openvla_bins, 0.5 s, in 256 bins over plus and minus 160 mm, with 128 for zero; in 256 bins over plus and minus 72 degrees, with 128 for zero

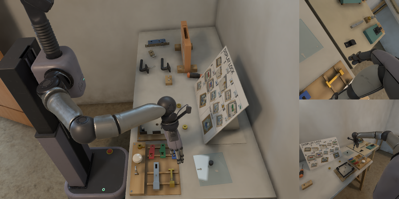R 108 198 957, 9 58 81, 19 79 -58, 81, tips 13 -11 103, 20 89 104, 5 90 105, -9 34 56. Base. Camera 1778, -9 -70 -70

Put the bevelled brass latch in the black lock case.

118 152 124 125 133 135 255 128 128 128 128 128 128 128 128 128 128 128 128 128 128 128
